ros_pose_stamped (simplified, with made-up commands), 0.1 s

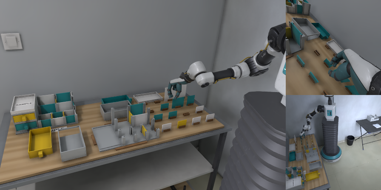R 369 -469 134, 10 5 -99, 71 -70 4, 17, tips 15 31 124, 23 63 126, 6 62 126, -10 40 66, -21 39 60. Base. Camera 535 656 692, 1 -90 -44, -100 -3 3
pose: {position: {x: 0.3689, y: -0.4686, z: 0.1336}, orientation: {x: -0.921, y: -0.386, z: -0.056, w: 0.004}}
gripper: {position: 0.0168}
thumb: {thumb_x: 0.0150, thumb_y: 0.0310, thumb_z: 0.1244}
index: {index_x: 0.0235, index_y: 0.0630, index_z: 0.1259}
middle: {middle_x: 0.0065, middle_y: 0.0625, middle_z: 0.1255}
ring: {ring_x: -0.0096, ring_y: 0.0401, ring_z: 0.0664}
little: {little_x: -0.0211, little_y: 0.0387, little_z: 0.0596}
base: {forward: 0.0000, left: 0.0000, turn_left: 0.000}

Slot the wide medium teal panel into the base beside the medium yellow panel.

pose: {position: {x: 0.3440, y: -0.5082, z: 0.1234}, orientation: {x: -0.952, y: -0.299, z: -0.064, w: 0.011}}
ring: {ring_x: -0.0097, ring_y: 0.0402, ring_z: 0.0664}
little: {little_x: -0.0209, little_y: 0.0386, little_z: 0.0596}
base: {forward: 0.0002, left: 0.0001, turn_left: 0.000}
